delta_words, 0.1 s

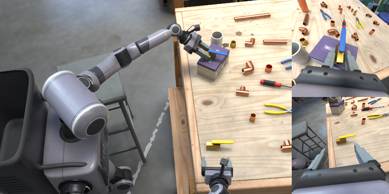R 146 1352 652, 5 50 86, 100 2 -7, 86. L 174 1357 1234, 78 56 -30, -37 1 -93, 33. Camera 1471, -8 80 59, 100 10 0

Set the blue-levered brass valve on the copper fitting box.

R right 0 tipaway 0 L down 1 tipaway 0 open 35
